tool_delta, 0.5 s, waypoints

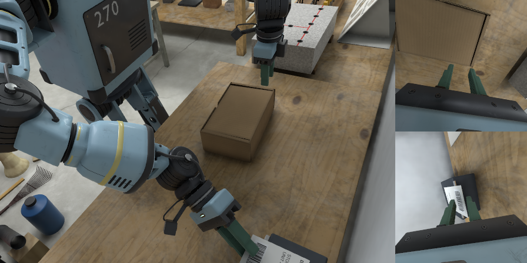R 18 575 246, 59 56 -58, -49 82 29, 26. L 131 503 706, -1 100 0, 44 1 90, 36. Base. Camera 658, -10 70 71, 99 14 0

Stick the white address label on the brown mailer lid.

R500486498500500500488 L500500500500500500501 B500500500
